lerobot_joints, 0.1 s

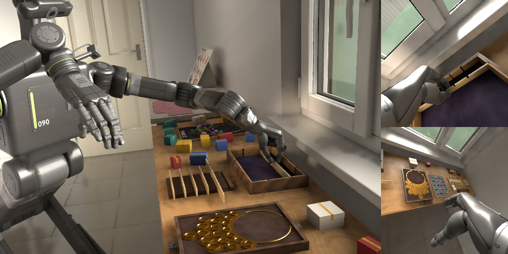R joints 103 40 -67 117 -112 101 -110, 486 -131 257, 0 0 -100, 100 0 0, 96, tips 15 -12 123, 21 106 124, 4 106 125, -13 107 122, -28 104 102. L joints 70 50 -62 86 30 -81 77, 627 403 40, 9 6 -99, -71 -69 -11, 4, tips 15 -38 125, 23 -58 126, 7 -57 125, -10 -43 56, -22 -42 51. Torso joints 190. Base. Camera 1087 -566 466, -60 75 -28, 79 61 -8
{"right_j1.pos": 103.3, "right_j2.pos": 40.0, "right_j3.pos": -67.4, "right_j4.pos": 116.9, "right_j5.pos": -111.6, "right_j6.pos": 101.1, "right_j7.pos": -110.2, "right_grip.pos": 100, "right_thumb_x.pos": 14.9, "right_thumb_y.pos": -12.0, "right_thumb_z.pos": 123.1, "right_index_x.pos": 21.1, "right_index_y.pos": 105.6, "right_index_z.pos": 124.2, "right_middle_x.pos": 3.9, "right_middle_y.pos": 106.3, "right_middle_z.pos": 125.3, "right_ring_x.pos": -12.5, "right_ring_y.pos": 106.7, "right_ring_z.pos": 121.6, "right_little_x.pos": -28.2, "right_little_y.pos": 104.3, "right_little_z.pos": 102.2, "left_j1.pos": 69.5, "left_j2.pos": 50.4, "left_j3.pos": -61.7, "left_j4.pos": 85.7, "left_j5.pos": 30.0, "left_j6.pos": -81.0, "left_j7.pos": 77.0, "left_grip.pos": 4, "left_thumb_x.pos": 15.3, "left_thumb_y.pos": -38.4, "left_thumb_z.pos": 124.8, "left_index_x.pos": 23.1, "left_index_y.pos": -57.5, "left_index_z.pos": 125.9, "left_middle_x.pos": 7.0, "left_middle_y.pos": -57.3, "left_middle_z.pos": 125.1, "left_ring_x.pos": -10.0, "left_ring_y.pos": -43.1, "left_ring_z.pos": 55.8, "left_little_x.pos": -21.9, "left_little_y.pos": -41.9, "left_little_z.pos": 50.8, "t1.pos": 190.4, "forward.pos": 0.0, "left.pos": 0.0, "turn_left.pos": 0.0}

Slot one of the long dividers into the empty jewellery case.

{"right_j1.pos": 103.1, "right_j2.pos": 40.1, "right_j3.pos": -67.4, "right_j4.pos": 117.0, "right_j5.pos": -111.7, "right_j6.pos": 101.1, "right_j7.pos": -110.2, "right_grip.pos": 100, "right_thumb_x.pos": 14.9, "right_thumb_y.pos": -12.0, "right_thumb_z.pos": 123.1, "right_index_x.pos": 21.1, "right_index_y.pos": 105.6, "right_index_z.pos": 124.3, "right_middle_x.pos": 3.9, "right_middle_y.pos": 106.3, "right_middle_z.pos": 125.3, "right_ring_x.pos": -12.6, "right_ring_y.pos": 106.7, "right_ring_z.pos": 121.6, "right_little_x.pos": -28.2, "right_little_y.pos": 104.3, "right_little_z.pos": 102.2, "left_j1.pos": 72.4, "left_j2.pos": 51.1, "left_j3.pos": -61.7, "left_j4.pos": 87.4, "left_j5.pos": 32.0, "left_j6.pos": -83.9, "left_j7.pos": 76.0, "left_grip.pos": 15, "left_thumb_x.pos": 15.4, "left_thumb_y.pos": -32.7, "left_thumb_z.pos": 124.8, "left_index_x.pos": 23.5, "left_index_y.pos": -61.7, "left_index_z.pos": 125.9, "left_middle_x.pos": 7.1, "left_middle_y.pos": -62.6, "left_middle_z.pos": 125.1, "left_ring_x.pos": -10.0, "left_ring_y.pos": -42.1, "left_ring_z.pos": 57.8, "left_little_x.pos": -21.9, "left_little_y.pos": -40.9, "left_little_z.pos": 51.8, "t1.pos": 191.2, "forward.pos": 0.0, "left.pos": 0.1, "turn_left.pos": 0.0}
